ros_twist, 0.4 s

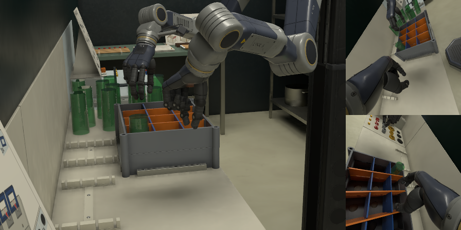R 524 95 179, 2 1 -100, 50 86 2, 62, tips 15 8 124, 24 85 125, 6 85 125, -10 40 66, -21 39 60. L 465 456 192, 0 0 -100, -42 91 0, 5, tips 15 -32 124, 16 -61 125, 6 -43 74, -10 -40 66, -21 -39 60. Base. Camera 653 1382 475, -15 -95 -27, -99 17 -3

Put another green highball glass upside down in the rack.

right_twist: {linear: {x: -0.057, y: -0.228, z: 0.000}, angular: {x: 0.00, y: 0.01, z: -0.01}}
right_gripper: {position: 0.062}
right_thumb: {thumb_x: 0.000, thumb_y: 0.000, thumb_z: 0.000}
right_index: {index_x: 0.000, index_y: 0.000, index_z: 0.000}
right_middle: {middle_x: 0.000, middle_y: 0.000, middle_z: 0.000}
right_ring: {ring_x: 0.000, ring_y: 0.000, ring_z: 0.000}
right_little: {little_x: 0.000, little_y: 0.000, little_z: 0.000}
left_twist: {linear: {x: 0.000, y: 0.000, z: 0.000}, angular: {x: 0.00, y: 0.00, z: 0.00}}
left_gripper: {position: 0.005}
left_thumb: {thumb_x: 0.000, thumb_y: 0.000, thumb_z: 0.000}
left_index: {index_x: 0.000, index_y: 0.000, index_z: 0.000}
left_middle: {middle_x: 0.000, middle_y: 0.000, middle_z: 0.000}
left_ring: {ring_x: 0.000, ring_y: 0.000, ring_z: 0.000}
left_little: {little_x: 0.000, little_y: 0.000, little_z: 0.000}
cmd_vel: {linear: {x: 0.000, y: 0.000}, angular: {z: 0.000}}
